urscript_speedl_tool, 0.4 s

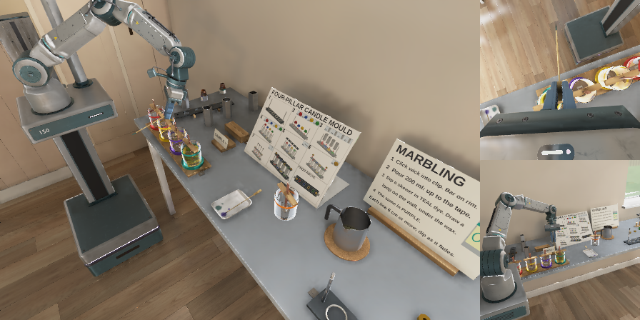R -290 549 912, -38 91 -14, -33 1 94, 8. Base. Camera 784, -2 65 76, 100 2 0

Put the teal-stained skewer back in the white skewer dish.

speedl(in_tool([-0.009, 0.012, 0.044, -0.01, 0.59, 0.03]), a=5)
rq_move(255)
set_base([0.000, 0.000, 0.000])
